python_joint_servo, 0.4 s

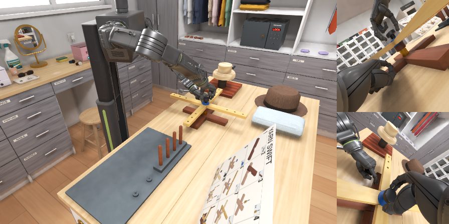R joints 98 44 -128 104 63 -23 35, 519 -135 118, 0 0 -100, 72 70 0, 42, tips 12 12 105, 20 66 105, 6 67 106, -8 33 55, -18 32 50. L joints 28 25 -66 85 0 -13 47, 506 -29 -2, 29 -41 -86, -69 54 -49, 0, tips 28 -66 79, 24 -92 102, 4 -33 54, -8 -32 49, -18 -32 46. Torso joints 841. Base. Camera 499 -1090 629, -16 83 -54, 98 18 -1
right.servo_j([1.705, 0.762, -2.234, 1.821, 1.094, -0.401, 0.611])
right.gripper.move(0.042)
right.move_thumb(0.012, 0.012, 0.105)
right.move_index(0.020, 0.066, 0.105)
right.move_middle(0.006, 0.067, 0.106)
right.move_ring(-0.008, 0.033, 0.055)
right.move_little(-0.018, 0.032, 0.050)
left.servo_j([0.486, 0.444, -1.150, 1.480, -0.002, -0.224, 0.818])
left.gripper.move(0.000)
left.move_thumb(0.028, -0.066, 0.079)
left.move_index(0.024, -0.092, 0.102)
left.move_middle(0.004, -0.033, 0.054)
left.move_ring(-0.008, -0.032, 0.049)
left.move_little(-0.018, -0.032, 0.046)
torso.move(0.841)
base.move(0.000, 0.000, 0.000)

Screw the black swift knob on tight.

right.servo_j([1.707, 0.760, -2.237, 1.817, 1.103, -0.398, 0.605])
right.gripper.move(0.031)
right.move_thumb(0.012, 0.017, 0.105)
right.move_index(0.020, 0.061, 0.105)
right.move_middle(0.006, 0.061, 0.106)
right.move_ring(-0.008, 0.034, 0.055)
right.move_little(-0.017, 0.033, 0.049)
left.servo_j([0.496, 0.442, -1.165, 1.471, 0.009, -0.238, 0.819])
left.move_index(0.021, -0.079, 0.106)
left.move_ring(-0.008, -0.032, 0.050)
